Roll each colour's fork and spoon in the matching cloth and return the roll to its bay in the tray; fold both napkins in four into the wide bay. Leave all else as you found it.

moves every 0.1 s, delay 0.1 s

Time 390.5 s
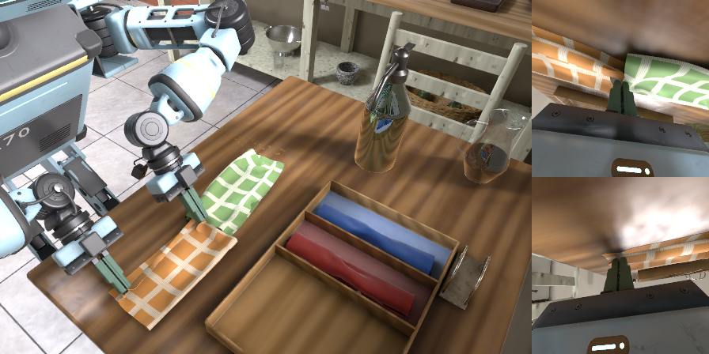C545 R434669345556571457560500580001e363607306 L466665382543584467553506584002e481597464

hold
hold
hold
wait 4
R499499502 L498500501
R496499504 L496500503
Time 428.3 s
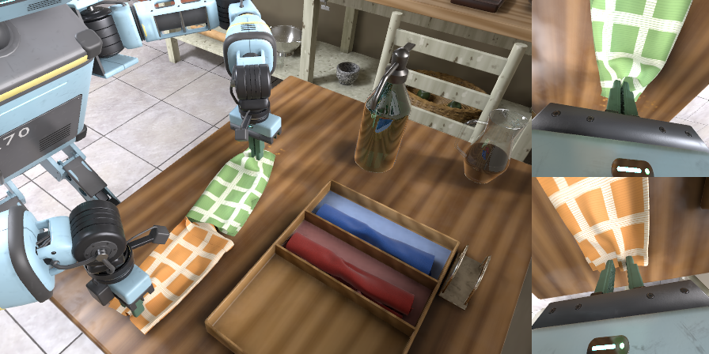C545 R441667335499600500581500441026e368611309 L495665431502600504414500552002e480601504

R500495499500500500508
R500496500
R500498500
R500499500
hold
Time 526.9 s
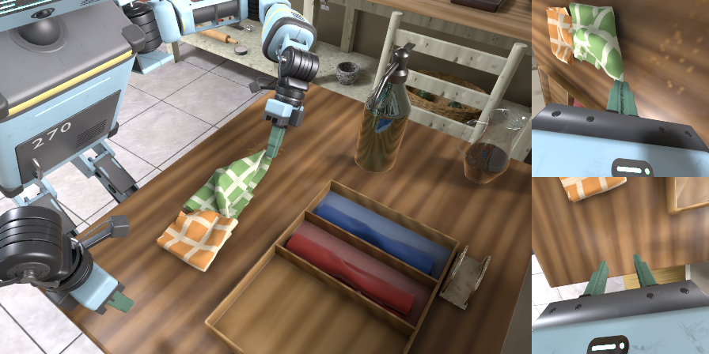C545 R440650330516596521581500441045e356595301 L503659425470583453544556570002e496604524

L507516506495500503500
L505515505495500503500
L504513504496500502500
L504510504497500502500
L503506503
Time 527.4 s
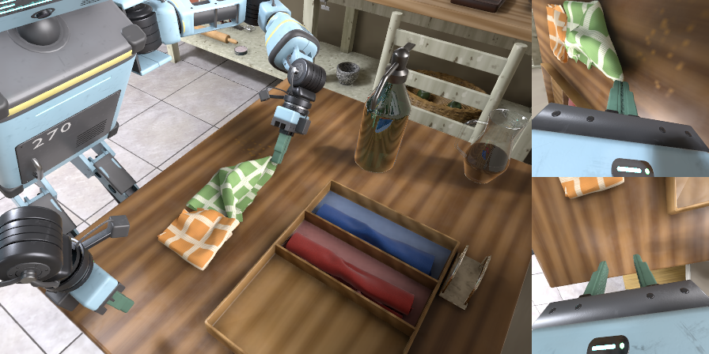C545 R440650330516596521581500441045e356595301 L507667428466576445540565565002e495608527

L501504501499500501500
hold
hold
hold
L500500500500500500510
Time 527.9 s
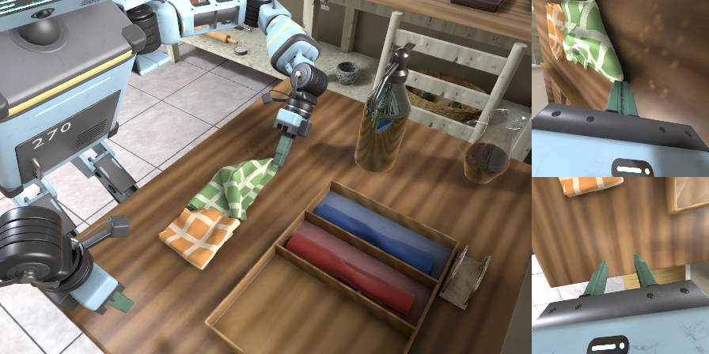C545 R440650330516596521581500441045e356595301 L507669429465575444539566564002e494609527

L500500500500500500505
L501500500500500500506
hold
L500500500
hold
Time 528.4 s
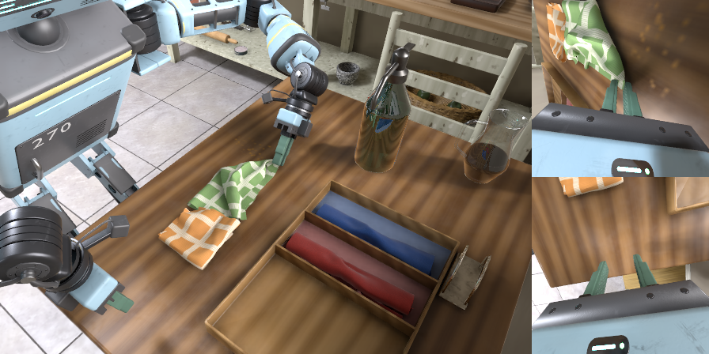C545 R440650330516596521581500441045e356595301 L507669429465575444539566564011e494609527

L500501501500500500504
hold
hold
hold
L502501503
L503500505501500500504
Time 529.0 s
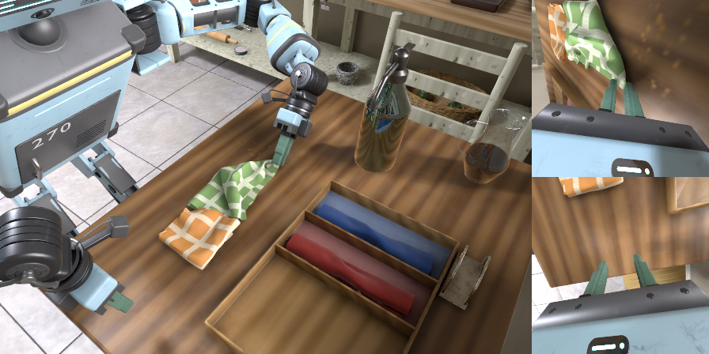C545 R440650330516596521581500441045e356595301 L507669429465574443539567563015e494609527

L505497508
L506495510501500500504
L506490510503500498500
L505487510507500495504e499490502
L503484509510500494500
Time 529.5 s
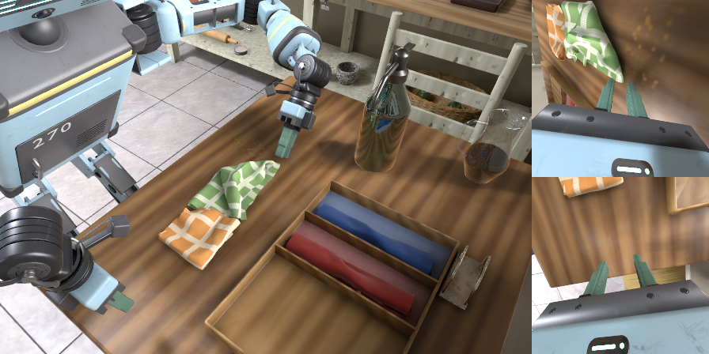C545 R440650331516596521581500441045e356595301 L510666433466577446541563566026e493608530

L501482507512500493504
L500482505513500492500
L498482503512500492500
L494483499512500493500
L490485495512500493503
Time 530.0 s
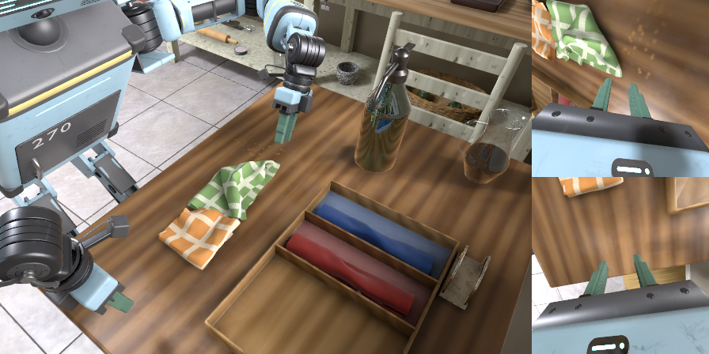C545 R440650330516596521581500441045e356595301 L510656436478591465548541578030e494602528

L488487493512500492500
L487488492511500493500
L488490492509500494500
L491493494508500496500
L494495496505500497500e504491486
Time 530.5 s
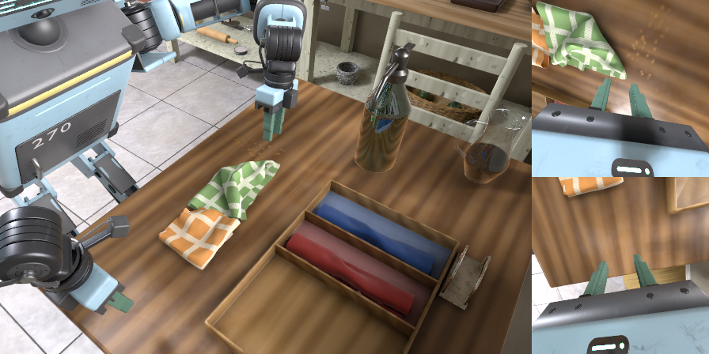C545 R440650330516596521581500441045e356595301 L503649433491598485552518584033e498596519

L497497497503500498500e502493493
L498499499e501497496
L499500500e500498499
hold
hold
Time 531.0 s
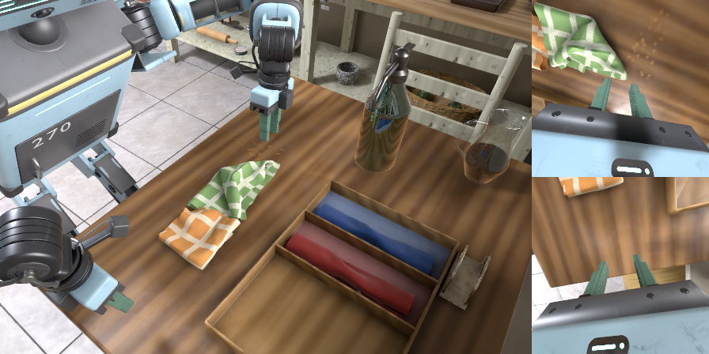C545 R440650330516596521581500441045e356594301 L502648432493599489552513585033e499593515

L499501498501501501503
L498502497502501502500
L496503494504501503500
L494505491506502504500
L492508488508503506500
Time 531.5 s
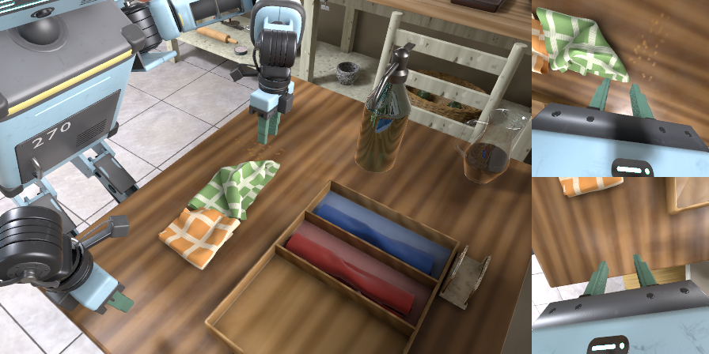C545 R440650330516596521581500441045e356595301 L501649430489599493553511584036e500592512

L490509486509503508503
L489509485510503509500
L489509484511504509500
L488510483511504508500
L488511484511503508503
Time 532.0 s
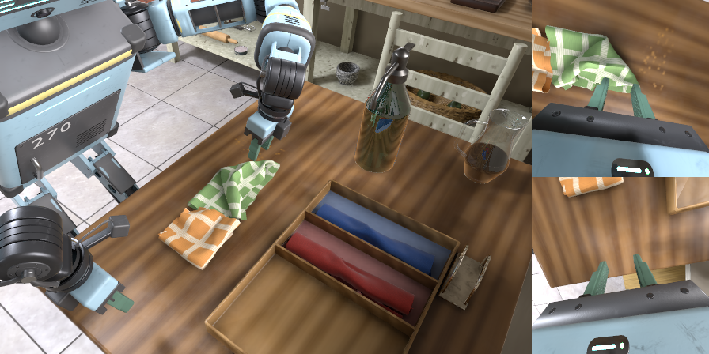C545 R440650330516596521581500441045e356595301 L495654422474596513557504582039e505593493

L489512486509503507500
L490513487506502505500
L492513489503501502500
L493512492
L495509495500500500500
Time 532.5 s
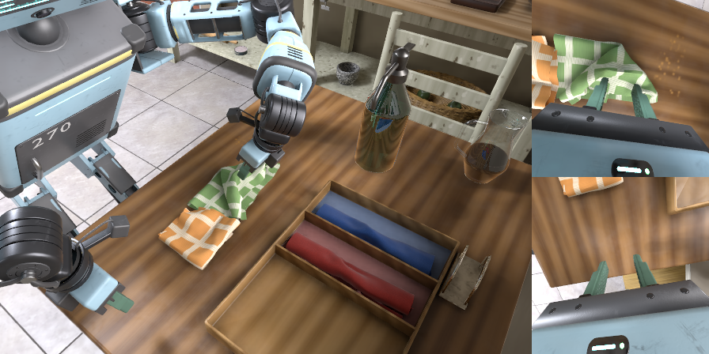C545 R440650330516596521581500441045e356595301 L490661414467591526560499580042e505597476

L497506497e499498495
Le500498498
hold
hold
hold
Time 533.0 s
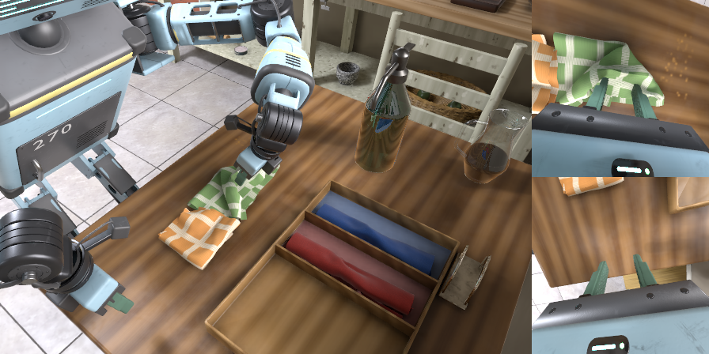C545 R440650330515596521581500441045e356596301 L488663413466590526560499580042e505598474

L500501500
hold
hold
hold
L500502500
L500504500
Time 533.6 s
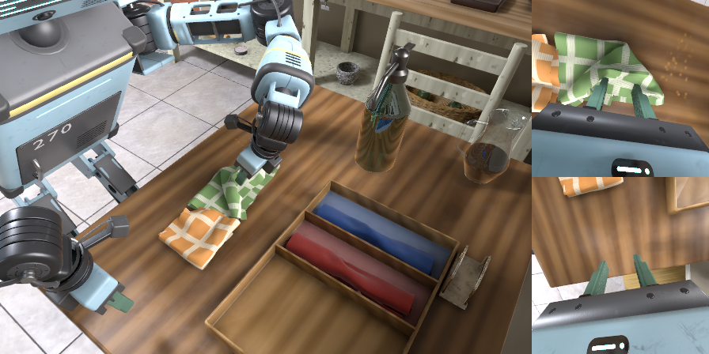C545 R440650330516596521581500441045e356595301 L489663413466591526560499580042e505597474

L500506500
L500508500
L500510500
L500509500
L500508500
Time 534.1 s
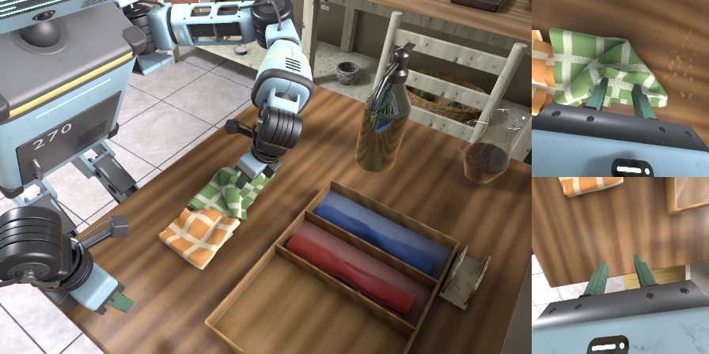C545 R440650330516596521581500441045e356595301 L489667413466591526560499580042e506599474

L500506500
L500503500
L500501500
hold
hold
hold
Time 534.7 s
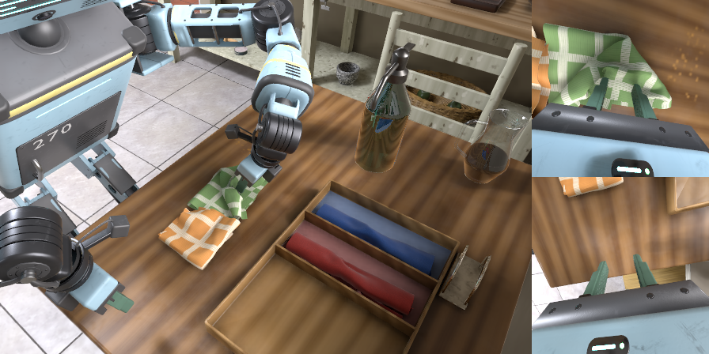C545 R440650330516596521581500441045e356595301 L489670413466591526560499580042e506600474

L500501500
L500502500
L500503500
L500503500
L500503500
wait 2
L500503500500500500493
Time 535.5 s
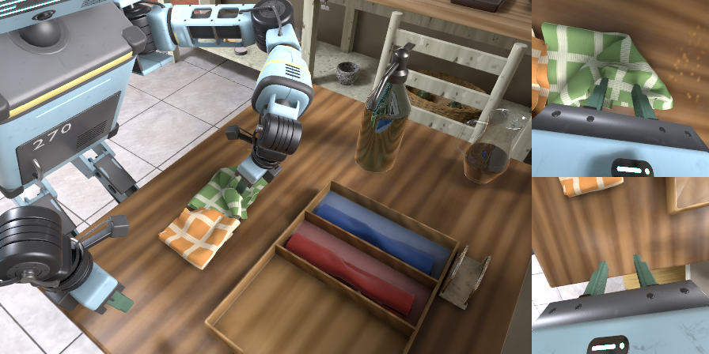C545 R440650330516596521581500441045e356595301 L489670413466591526560500580042e506601474

hold
hold
hold
L500502501501500500495
hold
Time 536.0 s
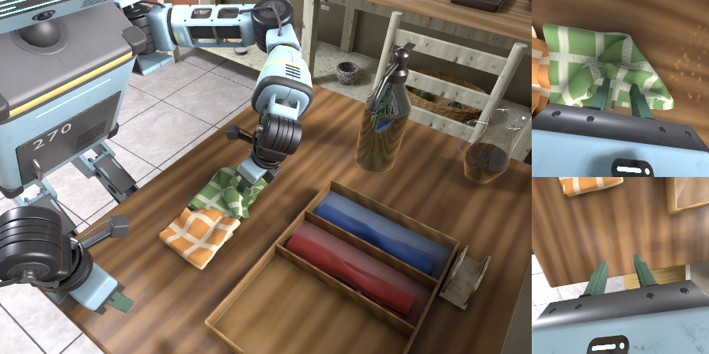C545 R440650330516596521581500441045e356595301 L488671413466591526560500580030e506601474

L500503501500500499495
hold
L501503501501499500494
hold
L500503501501500500495
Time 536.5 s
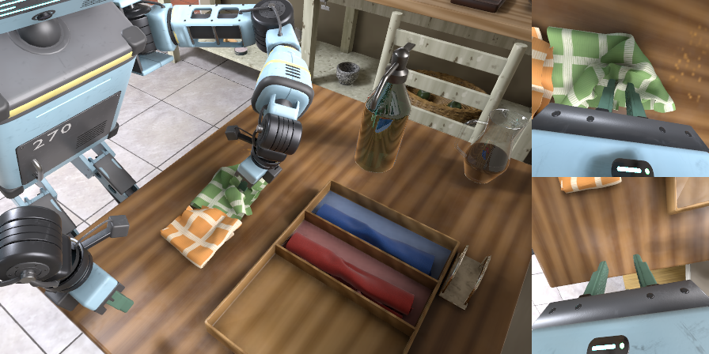C545 R440650330516596521581500441045e356595301 L488671413466590526560500580020e506601474

hold
L501503502500500499495
hold
L500503501500500500496
hold
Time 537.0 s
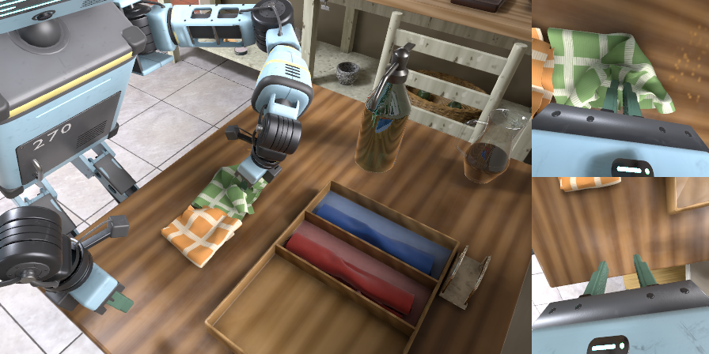C545 R440650330516596521581500441045e356595301 L489670413466591525560500580006e506601474

hold
hold
hold
hold
L500502501
hold
L500503501
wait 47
L500502500
L500500501
L500496501
L500492501500500500495
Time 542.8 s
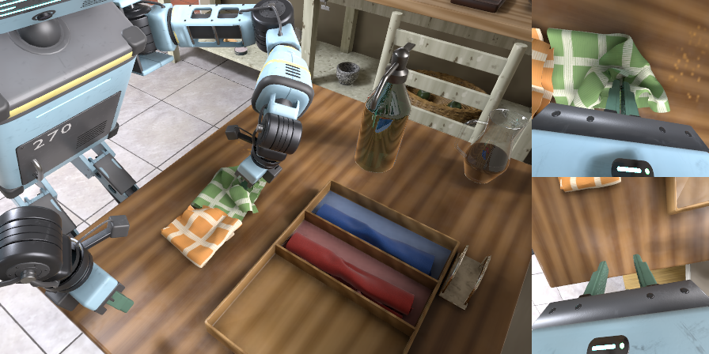C545 R440650330516596521581500441045e356595301 L489670413466591526560500580004e506601474

L500489502500498499500
L500487504500496499500
L500487505499492497500
L499489505498488495500
L500489506497486495500
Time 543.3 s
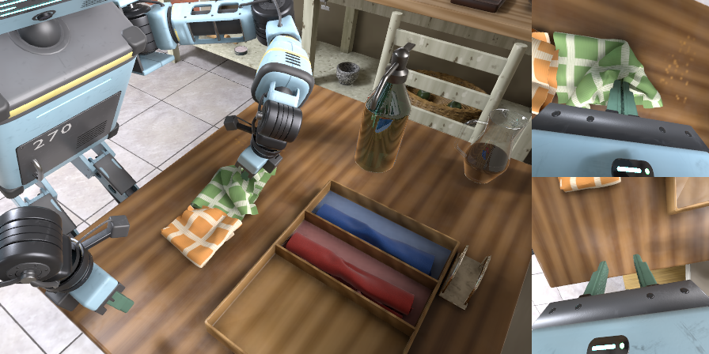C545 R440650330516596521581500441045e356595301 L488665415467592523554499584002e506598478

L500490507497486495500e499490521
L500491506498486495500e498488518
L500492506498487496500
L500493506498489497500
L501493504499491497500
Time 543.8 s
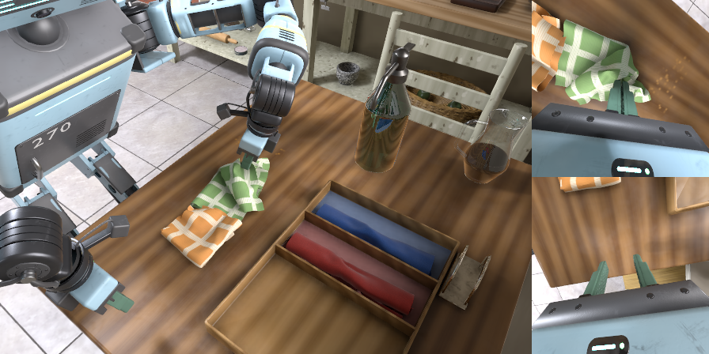C545 R440650330516596521581500441045e356595301 L488659418472595510531499595002e505593489

L501495503499494497500
L500498502500496498500
L500499501500498500500
hold
hold
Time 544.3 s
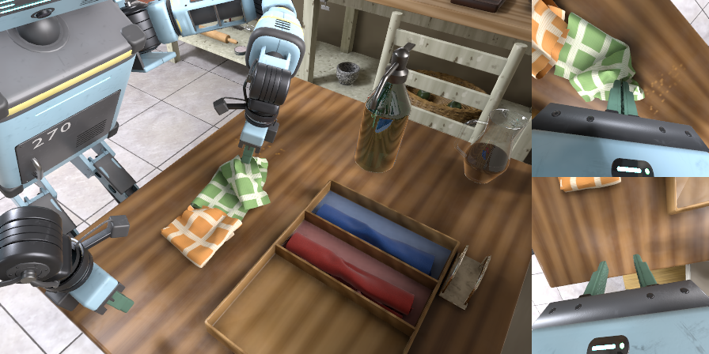C545 R440650330516596521581500441045e356595301 L489657420474597506520499598002e505591493

hold
hold
L500500501500499500500
L500499502500497500500
L499498505499495500500
L499498507499493501500
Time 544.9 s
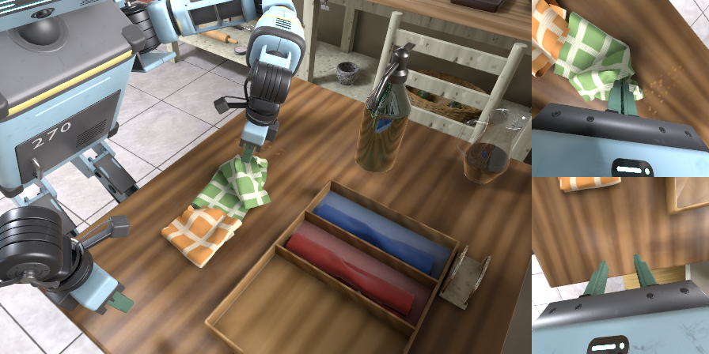C545 R440650330516596521581500441045e356595301 L488657420474596505517500599002e504591494

L499497509499490502500
L499496511499488502500
L499495513499486502500
L499495514499485502500
L499496514499486502500
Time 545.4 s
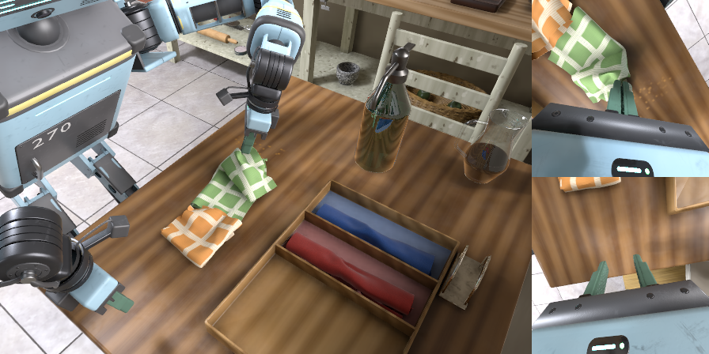C545 R440650330516596521581500441045e356595301 L488654426471596496495502600002e503592504

L499498513499486502500
L500500513498486501500
L500503514497487499500
L500505515496487497500
L500506515496487496500
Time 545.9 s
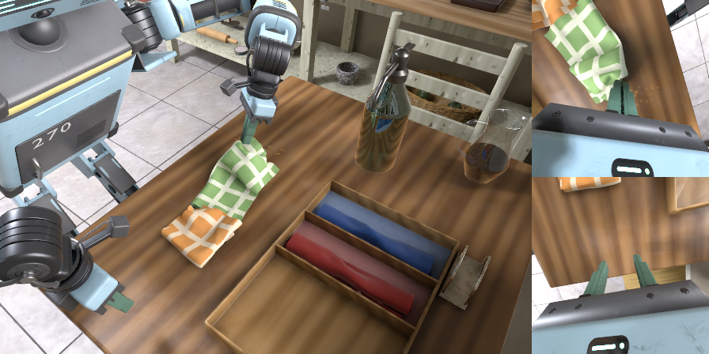C545 R440650330516596521581500441045e356595301 L488655434473595485469507595002e499595518

L500508515496487496500
L500509515495487496500
L500509514495486497500
L501510513495487497500
L501512512494489495500
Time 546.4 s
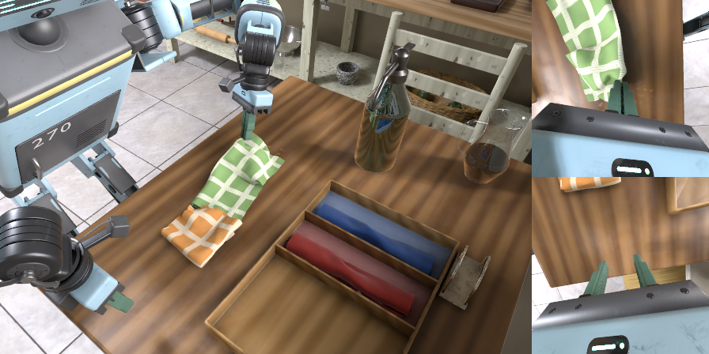C545 R440650330516596521581500441045e356595301 L488659442485594471447517583002e490601534

L501513511493491494500
L502513509492492494500
L502513508492493494500
L501511506494494494500
L501509505495495496500
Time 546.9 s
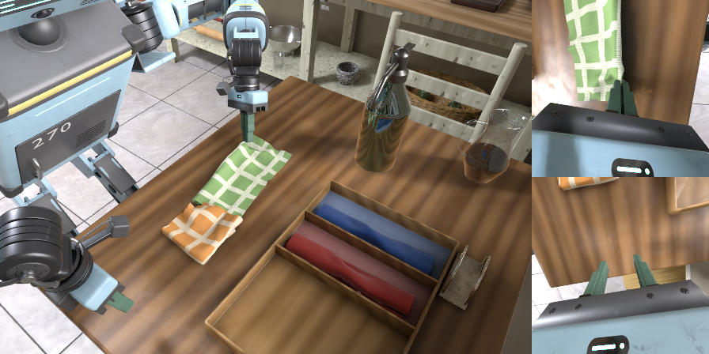C545 R440650330516596521581500441045e356595301 L489666447501590456437534570002e478608547

L501506503497497497500
L500503502498498498500
L500501501
hold
hold
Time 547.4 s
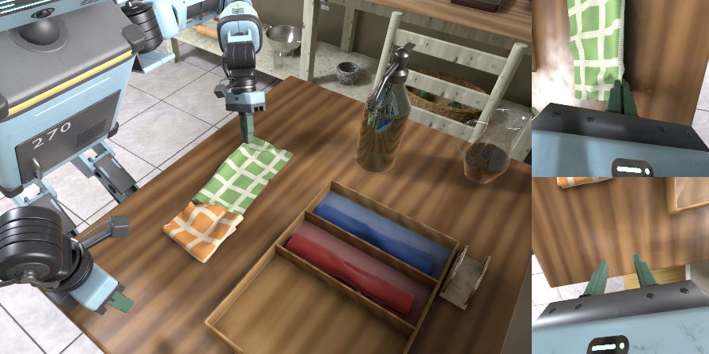C545 R440650330516596521581500441045e356595301 L489668449507588453436540565002e474610550

L500502501
L499503502
L499503502
L499503502
hold
L500501501
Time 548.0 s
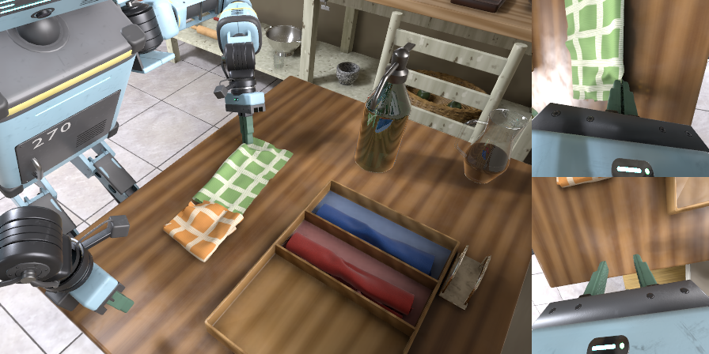C545 R440650330516596521581500441045e356595301 L488669449507588452436540565002e473610551

hold
hold
L500501500500500501510
L500501500500500501505
L500500500500500500503
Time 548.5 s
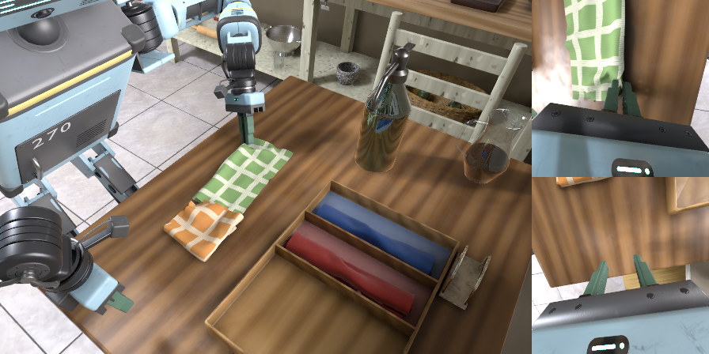C545 R440650330516596521581500441045e356595301 L488670450506588452436540565012e472610551

L500500500
hold
hold
L500500500500500500504
hold
hold
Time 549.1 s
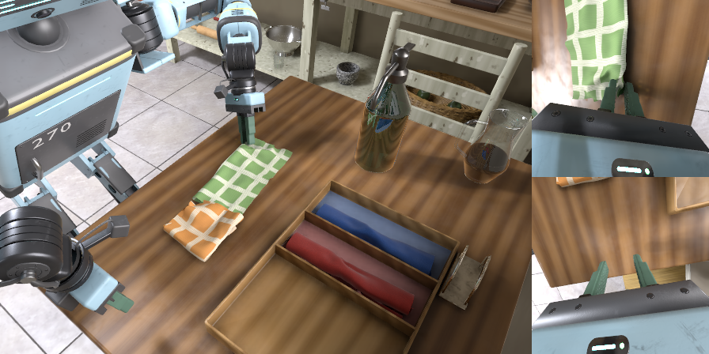C545 R440650330516596521581500441045e356595301 L488670449506588452436540565015e472610551

hold
L499498501501500501500
L499495503502500502503
L498490504503500504500
L497486505505500505503
L497484503506504504500
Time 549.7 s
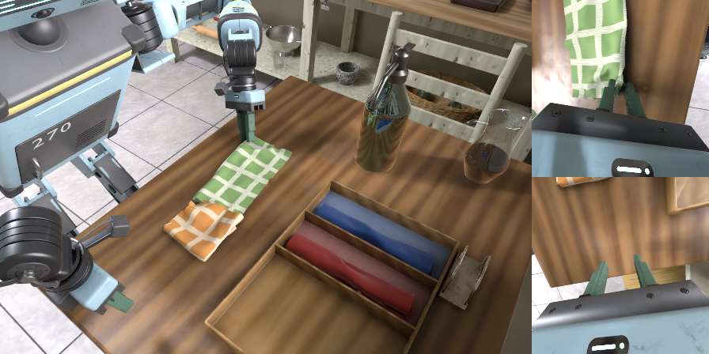C545 R440650330516596521581500441045e356595301 L488667451503589455434536566018e472610551

L498484500508509502503
L498486497509512499500
L498487494510514498500
L498488493510515498500
L498488493509515498505
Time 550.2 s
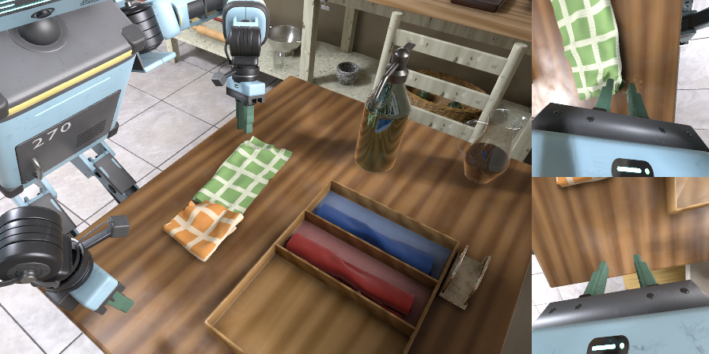C545 R440650330516596521581500441045e356595301 L486659450495595470447523581024e481606544

L498488493509514497500
L498489492509515497503
Re500500501 L498492490507516497500e516479474
L498493488504516498503e512480477
L498494488503517498500e510485481
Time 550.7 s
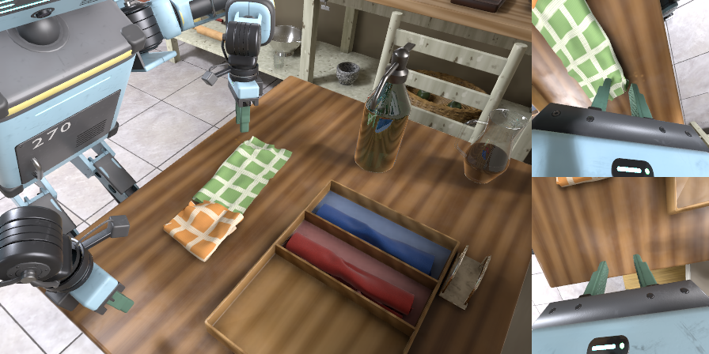C545 R440650330515596521581500441045e356595301 L485653446494599487474511596032e492598530

L497495488503518498503e510489480
L497495487502517498500
L498495486502517498500
L498495487502518497500
L497495487502518497505
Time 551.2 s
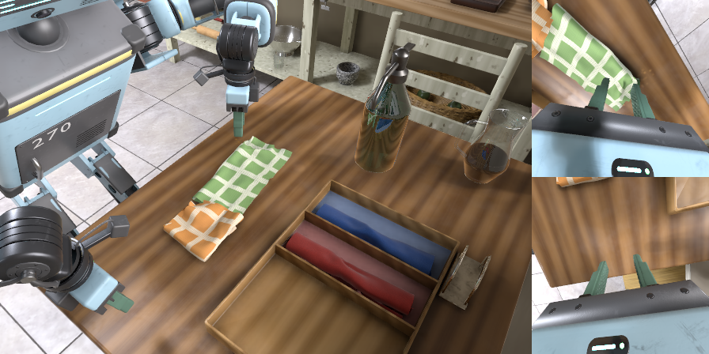C545 R440650330516596521581500441045e356595301 L484650439495600494507506600038e497591519

L498496487502517498500
L498496488502516498500
L498496490502513498500
L499497492502510499500
L500498494501507499500
